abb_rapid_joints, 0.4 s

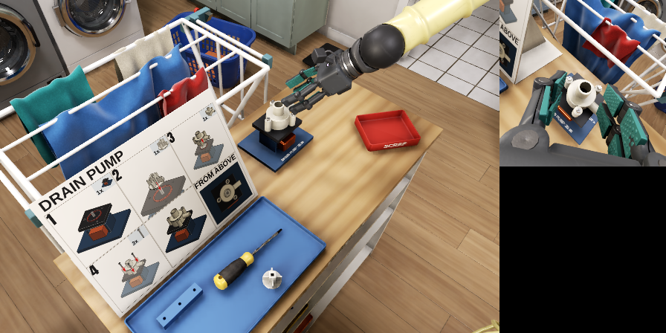R joints 102 61 52 117 34 31 67, 763 -265 191, 66 29 -70, 41 -91 1, 56. Torso joints 813. Camera 418 387 817, 37 -51 -78, -80 -60 0
MoveAbsJ [102.1,61.1,51.8,117.4,33.7,31.4,67.2], vmax, fine, tool0;
g_MoveTo 56.5;
Set_torso [812.7];

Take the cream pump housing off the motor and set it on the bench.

MoveAbsJ [100.8,62.4,53.0,117.3,31.2,30.5,68.6], vmax, fine, tool0;
